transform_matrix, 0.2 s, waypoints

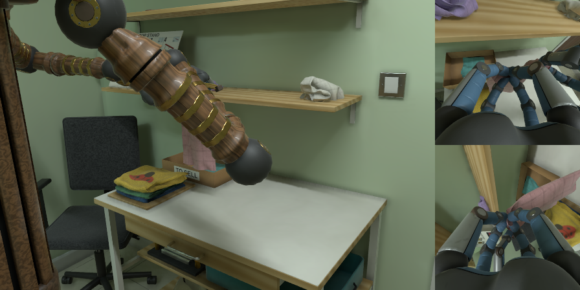R 672 2 408, 80 33 -50, -58 67 -47, 7, tips 0 -12 173, 13 1 174, 1 14 176, -11 -2 173. L 671 92 387, 80 -35 -50, 17 -66 73, 4, tips 0 13 174, 11 4 173, -2 -10 173, -14 2 175. Base. Camera -358 -874 617, 76 59 -28, 61 -79 -4
right matrix: -0.178 -0.575 0.798 0.672 -0.665 0.668 0.333 0.002 -0.725 -0.472 -0.502 0.408; gripper: 0.007; thumb: 0.000 -0.012 0.173; index: 0.013 0.001 0.174; middle: 0.001 0.014 0.176; ring: -0.011 -0.002 0.173
left matrix: 0.581 0.166 0.796 0.671 0.664 -0.663 -0.346 0.092 0.470 0.730 -0.496 0.387; gripper: 0.004; thumb: 0.000 0.013 0.174; index: 0.011 0.004 0.173; middle: -0.002 -0.010 0.173; ring: -0.014 0.002 0.175
base: 0.000 0.000 0.000

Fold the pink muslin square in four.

right matrix: -0.177 -0.576 0.798 0.672 -0.665 0.668 0.335 0.000 -0.725 -0.471 -0.502 0.410; gripper: 0.000; thumb: 0.000 0.001 0.165; index: -0.011 0.000 0.158; middle: 0.000 -0.011 0.157; ring: 0.011 0.000 0.158
left matrix: 0.580 0.172 0.796 0.672 0.665 -0.665 -0.340 0.094 0.471 0.727 -0.500 0.385; gripper: 0.000; thumb: 0.000 -0.001 0.165; index: -0.010 0.000 0.158; middle: 0.000 0.010 0.158; ring: 0.011 0.000 0.158
